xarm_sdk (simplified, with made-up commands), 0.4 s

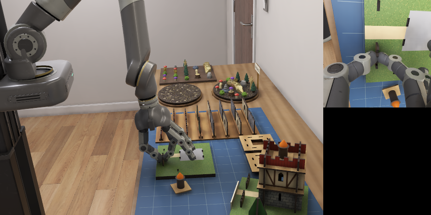R 438 -144 46, 14 -3 -99, 98 -15 14, 0, tips 0 -11 175, 30 96 176, 0 9 177, -30 94 177. Base. Camera 357 -1173 624, 8 92 -37, 99 -12 -8
arm.set_servo_cartesian([437.6, -144.5, 46.4, 171.8, 0.2, 81.3])
arm.set_gripper_position(0)
arm.move_thumb(0.0, -11.1, 175.1)
arm.move_index(30.3, 95.6, 176.3)
arm.move_middle(0.0, 8.7, 177.4)
arm.move_ring(-30.3, 94.5, 176.7)
base.move(0.0, 0.0, 0.0)

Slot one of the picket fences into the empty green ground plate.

arm.set_servo_cartesian([438.8, -144.8, 43.8, 173.8, 0.2, 81.4])
arm.move_thumb(0.0, 9.3, 164.5)
arm.move_index(30.3, 96.4, 175.5)
arm.move_middle(0.0, -20.6, 159.7)
